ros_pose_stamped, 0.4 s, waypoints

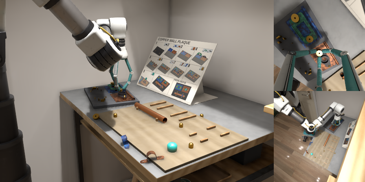R 550 -37 50, 0 0 -100, -1 -100 0, 23, tips 0 -19 198, 15 8 199, -16 9 198. Base. Camera -274 -927 406, 69 66 -29, 69 -73 -1
pose: {position: {x: 0.5496, y: -0.0369, z: 0.0496}, orientation: {x: 1.000, y: -0.007, z: -0.001, w: 0.002}}
gripper: {position: 0.0234}
thumb: {thumb_x: 0.0000, thumb_y: -0.0186, thumb_z: 0.1981}
index: {index_x: 0.0155, index_y: 0.0084, index_z: 0.1985}
middle: {middle_x: -0.0158, middle_y: 0.0089, middle_z: 0.1985}
base: {forward: 0.0000, left: 0.0000, turn_left: 0.000}

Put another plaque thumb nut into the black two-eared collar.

pose: {position: {x: 0.5501, y: -0.0362, z: 0.0522}, orientation: {x: 0.921, y: 0.389, z: 0.000, w: 0.001}}
gripper: {position: 0.0222}
thumb: {thumb_x: 0.0000, thumb_y: -0.0192, thumb_z: 0.1981}
index: {index_x: 0.0152, index_y: 0.0077, index_z: 0.1983}
middle: {middle_x: -0.0151, middle_y: 0.0076, middle_z: 0.1981}
base: {forward: -0.0001, left: 0.0001, turn_left: 0.000}
